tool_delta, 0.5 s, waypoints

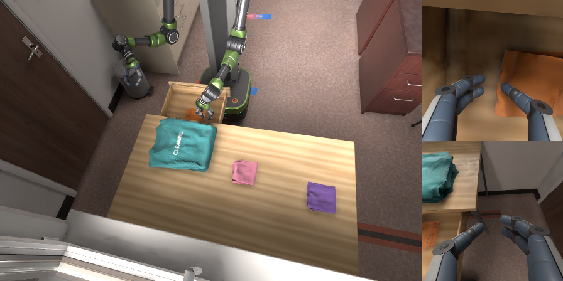R -606 1101 966, -14 71 -69, -98 -2 18, 27, tips 0 -23 146, 12 21 147, -12 21 147. L -186 1320 832, 2 99 -14, -98 5 21, 27, tips 0 23 145, 12 -21 146, -12 -22 146. Base. Camera 2022, -10 89 44, 99 11 0

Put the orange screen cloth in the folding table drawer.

R500501499500500500499t500500500i500501500m500501500 L498479481501500500501t500500500i500500500m500500500 B500500500
